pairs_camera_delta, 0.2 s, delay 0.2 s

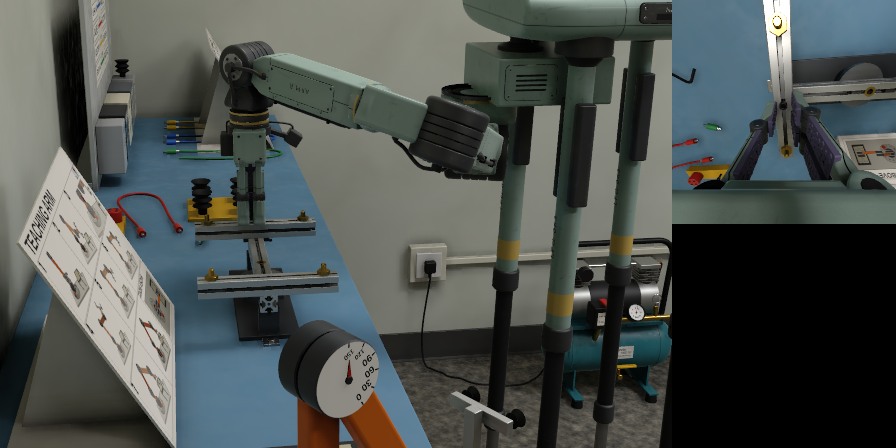R -141 -20 1606, -1 95 32, 9 32 -94, 18. Base. Camera 1452, 1 -95 -32

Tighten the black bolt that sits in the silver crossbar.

position x=+2 y=-1 z=-3 rotation rx=+0.2 ry=-34.6 rz=-11.6 | base forward=+0 left=+0 turn_left=+0.0
